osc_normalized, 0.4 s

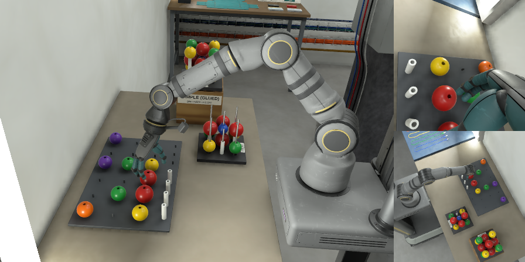R 539 1 112, -22 -19 -96, 71 64 -29, 61, tips 13 3 105, 17 76 106, 3 76 106. Base. Camera 396 811 747, 3 -85 -53, -100 -6 4

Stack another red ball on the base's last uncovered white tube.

[0.059, 0.069, -0.082, -0.008, 0.012, -0.009, -0.52, 0.000, 0.000, 0.000, 0.000, 0.000, 0.000, 0.000, 0.000, 0.000, 0.000, 0.000, 0.000]
